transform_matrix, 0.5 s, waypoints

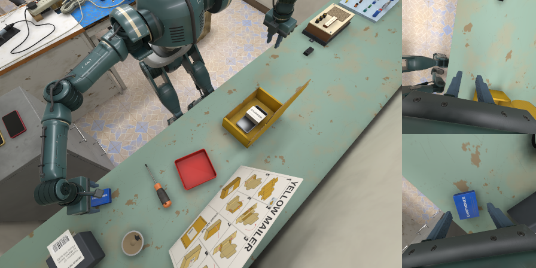R 383 -689 856, 0 0 -100, 89 -45 0, 81. L 384 249 1001, 1 14 -99, 100 0 1, 32. Base. Camera 693 -423 1576, -31 25 -92, 66 75 -2
right matrix: 0.448 0.894 0.004 0.383 0.894 -0.448 0.004 -0.689 0.006 0.002 -1.000 0.856; gripper: 0.081
left matrix: 0.003 1.000 0.007 0.384 0.991 -0.004 0.136 0.249 0.136 0.007 -0.991 1.001; gripper: 0.032
base: 0.000 0.000 0.000

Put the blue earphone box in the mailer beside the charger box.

right matrix: 0.456 0.890 0.009 0.374 0.890 -0.456 -0.001 -0.691 0.003 0.009 -1.000 0.817
